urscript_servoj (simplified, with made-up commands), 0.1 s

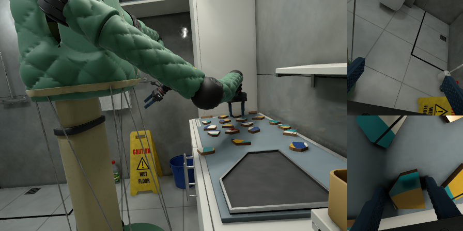R joints 50 -7 -76 77 -134 95 -21, 637 341 32, 0 0 -100, -99 -12 0, 57. L joints 8 97 -73 142 91 -77 64, 64 433 122, -82 -14 -55, -29 94 20, 110. Torso joints 859. Camera 515 -878 305, -20 96 -20, 98 18 -11
right: servoj([0.8722, -0.1160, -1.3345, 1.3370, -2.3306, 1.6599, -0.3681])
right: rq_move(122)
left: servoj([0.1426, 1.6852, -1.2684, 2.4704, 1.5835, -1.3436, 1.1203])
left: rq_move(0)
set_torso([0.859])

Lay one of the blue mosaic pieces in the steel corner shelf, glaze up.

right: servoj([0.8726, -0.1164, -1.3341, 1.3360, -2.3298, 1.6610, -0.3686])
right: rq_move(175)
